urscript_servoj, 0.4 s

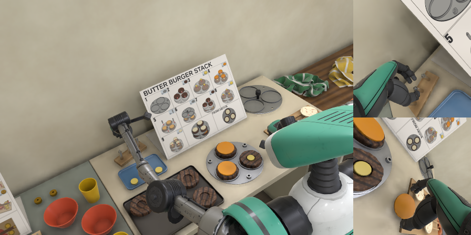R joints 103 60 -100 135 45 -96 75, 445 -218 44, -1 -35 -94, 99 -11 3, 80, tips 15 -1 124, 24 94 126, 7 94 126, -10 40 66, -21 39 60. L joints 83 22 -31 39 44 -70 -10, 753 300 81, 0 0 -100, -98 18 0, 26, tips 15 -26 124, 24 -67 125, 6 -68 125, -10 -40 66, -21 -39 60. Torso joints 206. Base. Camera -290 501 1038, 71 -29 -64, -46 -88 -11
servoj([1.8010, 1.0516, -1.7417, 2.3577, 0.7868, -1.6712, 1.3026]) # right
rq_move(43) # right
set_thumb([0.015, -0.001, 0.124]) # right
set_index([0.024, 0.094, 0.126]) # right
set_middle([0.007, 0.094, 0.126]) # right
set_ring([-0.010, 0.040, 0.066]) # right
set_little([-0.021, 0.039, 0.060]) # right
servoj([1.4567, 0.3895, -0.5471, 0.6791, 0.7743, -1.2142, -0.1804]) # left
rq_move(186) # left
set_thumb([0.015, -0.026, 0.124]) # left
set_index([0.024, -0.067, 0.125]) # left
set_middle([0.006, -0.068, 0.125]) # left
set_ring([-0.010, -0.040, 0.066]) # left
set_little([-0.021, -0.039, 0.060]) # left
set_torso([0.206])
set_base([0.000, 0.000, 0.0000])

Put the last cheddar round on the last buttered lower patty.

servoj([1.7907, 1.0288, -1.7484, 2.3634, 0.7533, -1.7156, 1.3615]) # right
set_thumb([0.015, -0.001, 0.125]) # right
set_little([-0.021, 0.039, 0.059]) # right
rq_move(185) # left
set_thumb([0.015, -0.027, 0.124]) # left
set_ring([-0.010, -0.041, 0.066]) # left
set_little([-0.022, -0.038, 0.059]) # left
set_base([0.000, 0.000, -0.0001])
